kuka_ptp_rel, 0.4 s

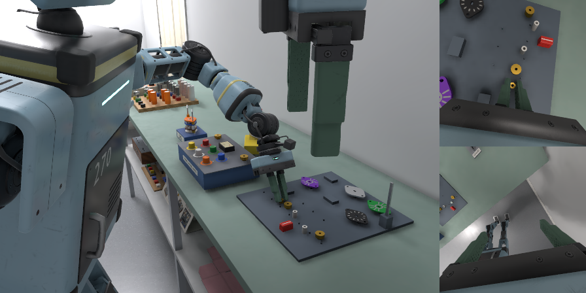R joints -3 139 35 99 137 -90 32, 397 -312 441, 0 0 -100, 0 -100 0, 110. L joints 104 60 -122 104 -79 32 -35, 459 264 24, 20 -46 -86, -92 -40 1, 11. Torso joints 490. Base. Camera 325 -639 547, -3 93 -37, 100 2 -4

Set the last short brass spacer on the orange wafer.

L: PTP_REL {A1 2.39, A2 1.46, A3 0.80, A4 2.01, A5 -0.10, A6 2.65, A7 1.27}
L: GRIP(8.1)
